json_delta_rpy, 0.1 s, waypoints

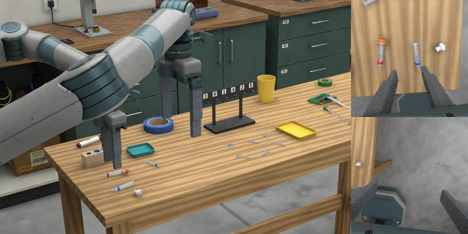R 699 -233 314, 0 0 -100, 0 -100 0, 128. L 645 92 91, 0 1 -100, 6 -100 -1, 48. Camera 61 -1370 857, 45 81 -38, 87 -49 -4

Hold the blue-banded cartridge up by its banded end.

{"right": {"position": {"x": -0.2, "y": 0.9, "z": 0.2}, "rotation": {"roll": 0.0, "pitch": -0.1, "yaw": 0.0}}, "left": {"position": {"x": -1.2, "y": -22.6, "z": -36.0}, "rotation": {"roll": -0.4, "pitch": 0.0, "yaw": 0.2}, "grip": 0.36}}
